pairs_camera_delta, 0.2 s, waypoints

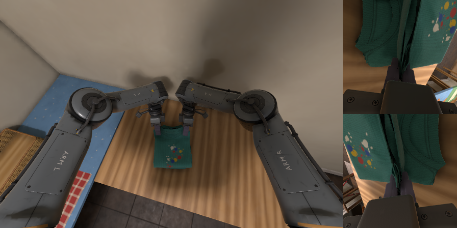R 78 104 750, -8 86 51, 0 -51 86, 9. L -73 102 752, 7 86 51, 0 51 -86, 9. Base. Head 0 66. Camera 806, 0 -41 -91

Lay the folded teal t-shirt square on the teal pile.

R: position x=+1 y=-1 z=+6 rotation rx=-0.5 ry=+0.0 rz=+0.0 grip=-4 | L: position x=+1 y=-1 z=+6 rotation rx=-0.2 ry=+0.0 rz=+0.0 grip=-4 | base forward=+0 left=+0 turn_left=+0.0
